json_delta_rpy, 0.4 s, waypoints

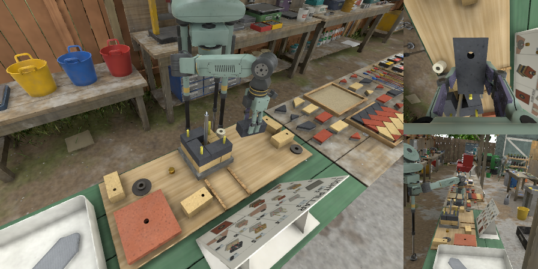R 757 89 209, 1 0 -100, 98 20 1, 54. Base. Camera 1303 -182 715, -70 9 -70, 12 99 1

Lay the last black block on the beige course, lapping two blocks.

{"arm": {"position": {"x": -22.1, "y": -56.3, "z": 11.3}, "rotation": {"roll": 0.1, "pitch": 0.5, "yaw": 46.1}, "grip": 0.37}, "base": {"forward": 0.1, "left": -0.1, "turn_left": 0.0}}
